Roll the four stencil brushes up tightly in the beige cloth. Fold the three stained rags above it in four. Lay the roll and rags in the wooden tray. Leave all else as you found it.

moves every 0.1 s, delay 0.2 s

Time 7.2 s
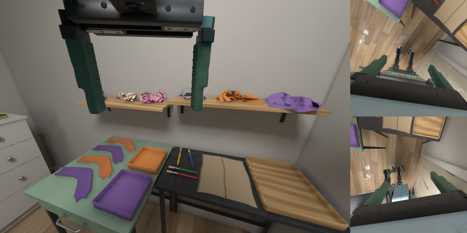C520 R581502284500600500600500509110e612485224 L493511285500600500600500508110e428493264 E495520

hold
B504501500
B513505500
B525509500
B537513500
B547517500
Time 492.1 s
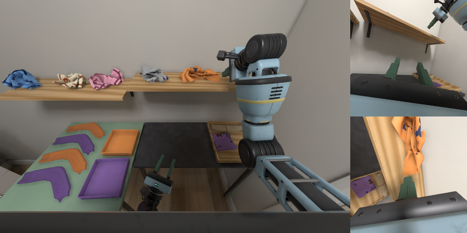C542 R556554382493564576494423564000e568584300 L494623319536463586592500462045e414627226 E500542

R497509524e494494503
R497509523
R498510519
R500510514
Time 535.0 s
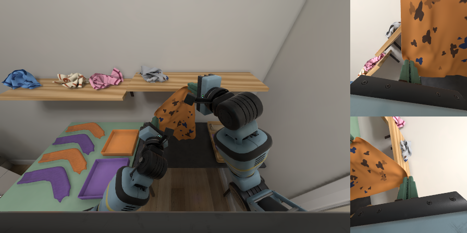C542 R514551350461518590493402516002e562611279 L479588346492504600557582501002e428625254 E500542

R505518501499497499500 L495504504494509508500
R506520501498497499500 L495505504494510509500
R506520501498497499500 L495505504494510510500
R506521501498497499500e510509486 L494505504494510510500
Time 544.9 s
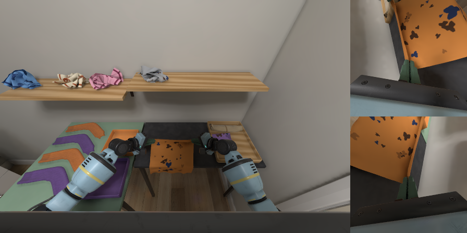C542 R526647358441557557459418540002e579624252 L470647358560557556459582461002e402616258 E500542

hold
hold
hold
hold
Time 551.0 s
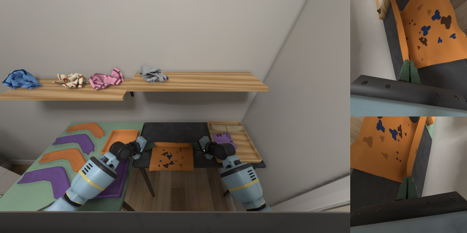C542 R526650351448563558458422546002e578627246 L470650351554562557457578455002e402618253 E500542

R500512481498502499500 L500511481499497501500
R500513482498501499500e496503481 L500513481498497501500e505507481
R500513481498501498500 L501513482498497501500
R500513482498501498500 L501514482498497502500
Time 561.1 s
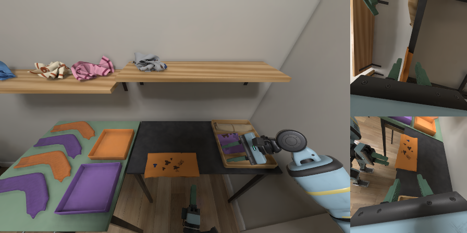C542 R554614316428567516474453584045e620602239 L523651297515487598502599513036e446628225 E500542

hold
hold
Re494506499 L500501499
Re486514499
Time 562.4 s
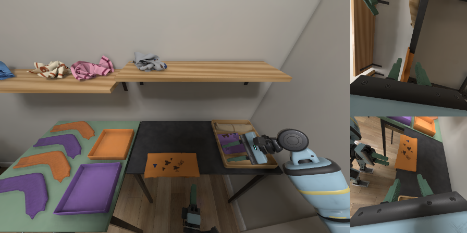C542 R554614316428567516475453584045e612610240 L523651297515487598502599513036e446628225 E500542

L501500503
L501500505
L502501506
L502501506
L501500506
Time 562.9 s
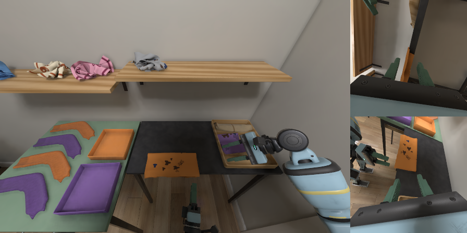C542 R554614316428567516475453584045e612610240 L523651299514486598502599513046e446628226 E500542

L501500505500500499500
L501500505
L501499506
L501500506
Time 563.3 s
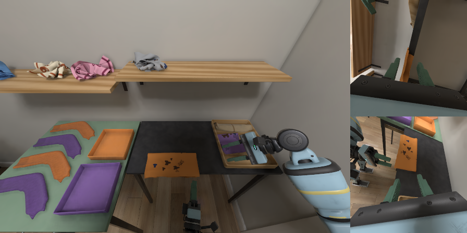C542 R554614316428567516474453584045e612610240 L524651301514486598502599513046e447628228 E500542

L501500506
L501500506
L501499505
L501500505
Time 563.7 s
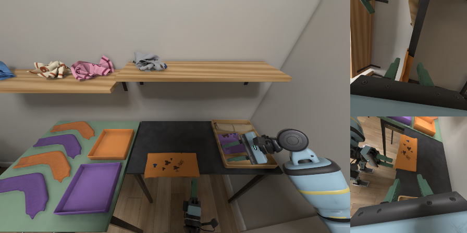C542 R554614316428567516474453584045e612610240 L525651304514486598503599513046e448628229 E500542

L500500505
L500500506
L501500506
L501500506
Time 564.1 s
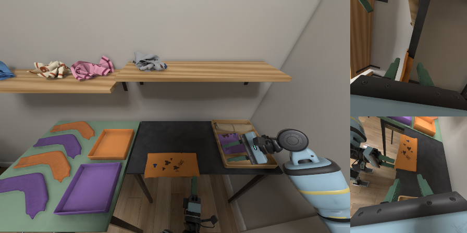C542 R554614316428567516475453585045e612610240 L525651306514486598503599514046e449627230 E500542

L501499505
L501499504
hold
L500500501
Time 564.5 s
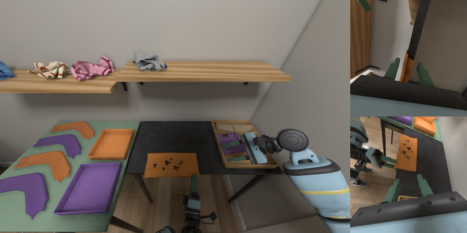C542 R554614316428567516475453585045e612610240 L525651309514486598503599514046e450627232 E500542

hold
hold
L500500500501500500495
L500499500
L500498500
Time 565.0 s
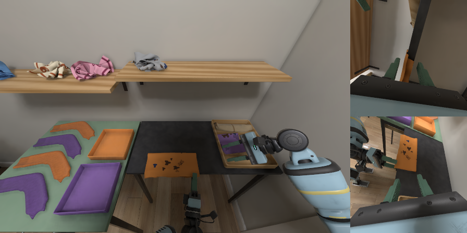C542 R554614316428567516474453585045e612610240 L525650309514486598503599513046e450627232 E500542

L500498500499500500495
L500498500
L500498500500500500495
L500498500
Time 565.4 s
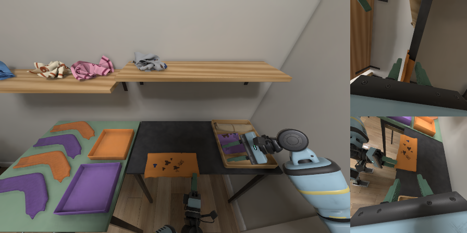C542 R554614316428567516475453585045e612610240 L525650309514486598503599514036e450627232 E500542

L500498500500500500495
hold
L500500500500500500495
hold
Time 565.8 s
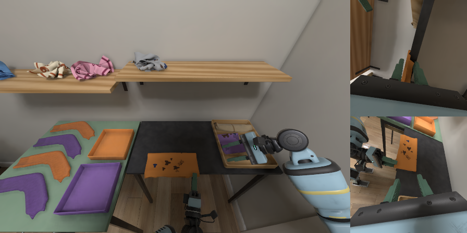C542 R554614316428567516475453585045e612610240 L525649309514486598503599514026e449627232 E500542

L501500500500500500497
hold
hold
hold
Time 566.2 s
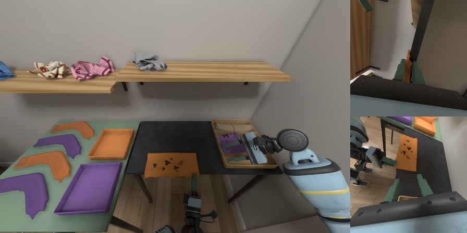C542 R554614316428567516475453585045e612610240 L525649309514486598503599514018e449627232 E500542

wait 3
L500499501
L500499502
L500500503
L500500500
hold
hold
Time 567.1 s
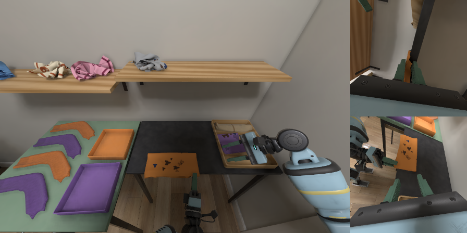C542 R554614316428567516474453584045e612610240 L526649310514486598503599514018e450627232 E500542

hold
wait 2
L500500500500500500495
hold
L500500500500500500496
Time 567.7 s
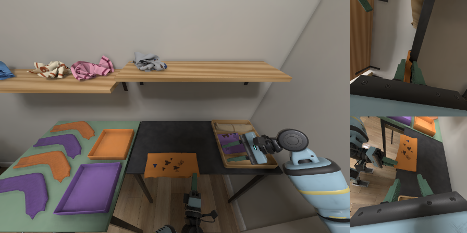C542 R554614316428567516475453585045e612610240 L526649309514486598503599514018e450627232 E500542

hold
L500501500500500500497
hold
L499503500
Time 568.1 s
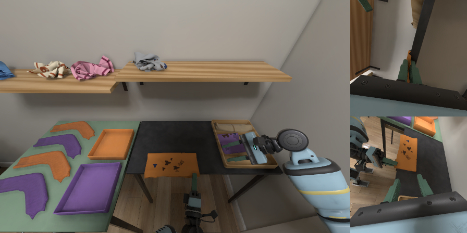C542 R554614316428567516474453584045e612610240 L526648310514486598503599514004e450627232 E500542

hold
L499503500499500501497
hold
L499503500499500500500
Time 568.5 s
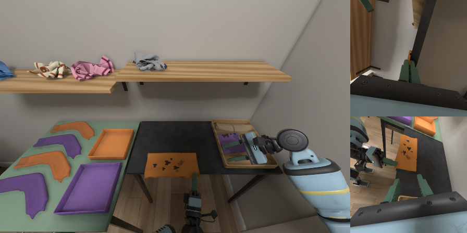C542 R554614316428567516475453585045e612610240 L526648310514485598503599514003e450627232 E500542

L500503500499500500505
hold
hold
hold
hold
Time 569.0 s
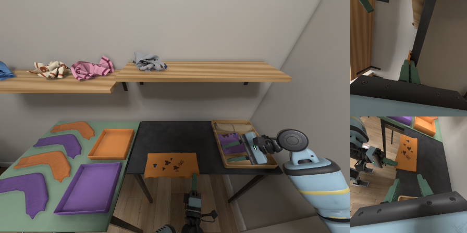C542 R554614316428567516474453584045e612610240 L526648310514485598502599515003e450627233 E500542

R499500502499499500500 L499498500
R498500504497499501500 L498492501498500501500
R497501506495498501500 L498484502497500501500
R496501507494497502500 L497479503497501501500
R495500507494497501500 L495478505496502501500
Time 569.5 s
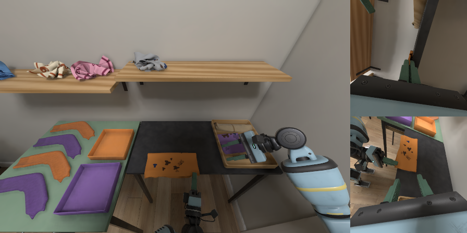C542 R553614317427567513474455586045e612609241 L525646310515488598501599512003e448627232 E500542

R496500508494498500500 L494480506494503501500
R496500508494498500500 L493480506494503501500
R496500508494498500500 L492480507494503501500
R496500508494499500500 L492480508494503501500
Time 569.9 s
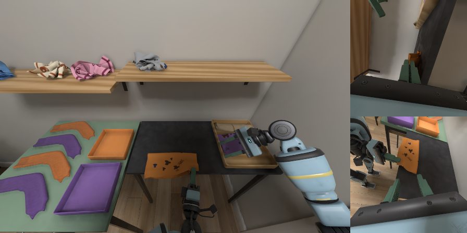C542 R552614320426567504471463588045e610608248 L523636312518495598500600505003e442628229 E500542

R496500508494499500500 L492481509494503501500
R496500508494499500500 L491482511493503501500
R496500508494500500500 L490483512493503501500
R496500508494500499500 L490483512494503502500
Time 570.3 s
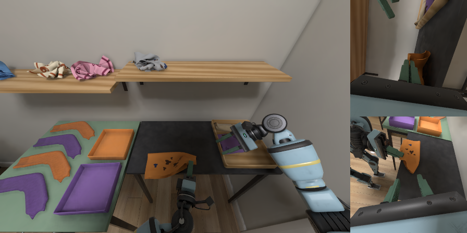C542 R550614324426567495469473591045e606605257 L519627317523506597498600494003e437629228 E500542

R496500508494500499500 L490484512494503502500
R497500507495500500500 L492487510495503501500
R497501505497500500500e500494507 L495491507496502501500
L497495503
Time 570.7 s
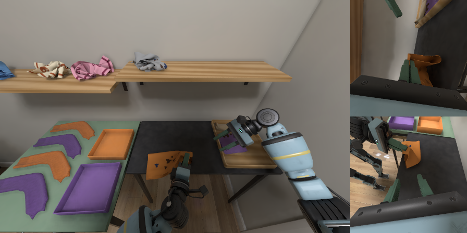C542 R548614327427567489468480593045e604604261 L515621321527514595496599486003e434628231 E500542

L499498501
hold
hold
hold
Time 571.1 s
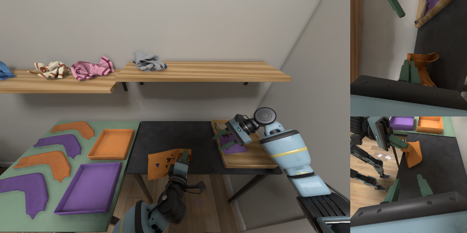C542 R547614328427567488468482593045e604602263 L514619322528517595495599484003e432628234 E500542

hold
hold
hold
R499502498499503501500
R497504496499507502500
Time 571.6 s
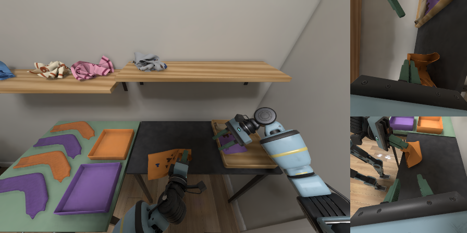C542 R547614328427567488468481593045e604602263 L514619322528517595495599484003e432628234 E500542

R495506494499510504500
R494507493499513505500
R493508493498515505500
R493508492498515506500
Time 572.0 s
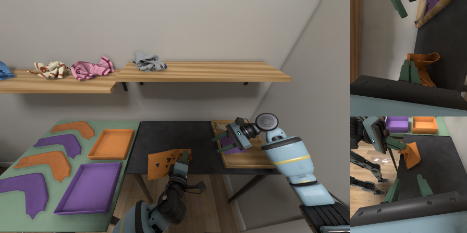C542 R546616326423564496480482596045e605605258 L514619322528517595495599484003e432628234 E500542

R494508492499515506500
R494508492499515506500
R493509493499515506500
R491510494499515506500
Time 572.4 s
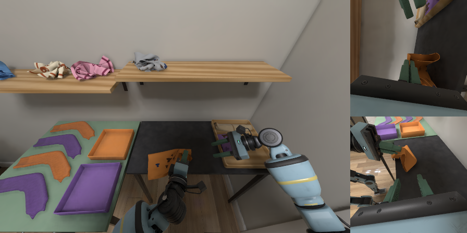C542 R543620323419557514505483598045e605612246 L514619322528517595495599484003e432628234 E500542

R489512496500514506500
R487514498502514506500
R486515498503514507500
R486515498503514507500
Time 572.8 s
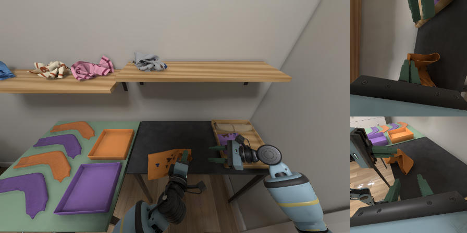C542 R539624321419549531528485595045e601618233 L514619322528517595495599484003e432628234 E500542

R486515498502514507500
R487514499502514507500
R490512499502511506500
R493509499502508504500
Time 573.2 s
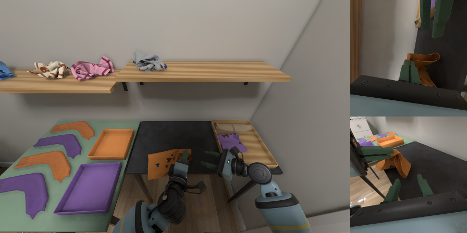C542 R532631320423539550549486586045e591624220 L514619322528517595495599484003e432628234 E500542

R496505499
R498502499500502500500
hold
hold
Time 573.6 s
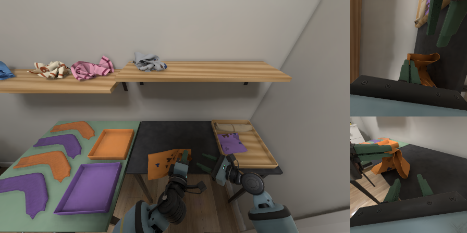C542 R530634320426534559558487580045e584626212 L514619322528517595495599484003e432628234 E500542

hold
R498501500500499500500
R496502501500498500500
R494503501499497499500
R494503500499497499500
